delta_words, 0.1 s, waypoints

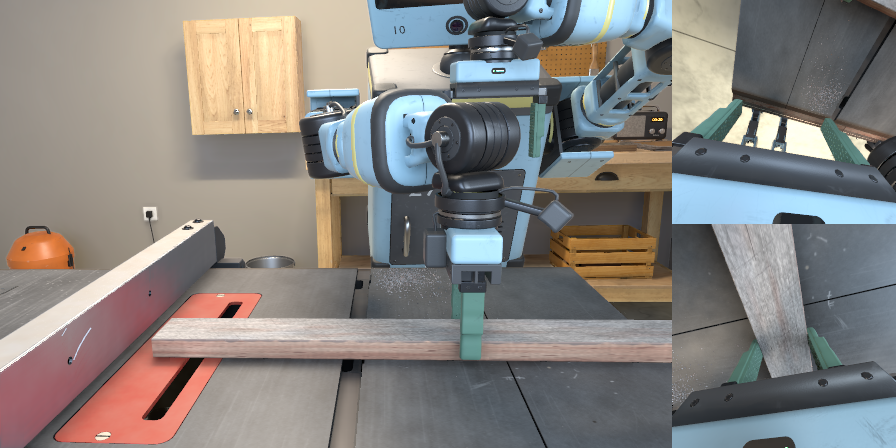R 131 249 560, -1 100 -1, -8 -1 -100, 60. L 217 76 793, 0 100 0, -100 0 1, 110. Camera 1237, -1 22 98, 100 3 0

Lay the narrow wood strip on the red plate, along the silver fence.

R up 14 close 15 L right 0
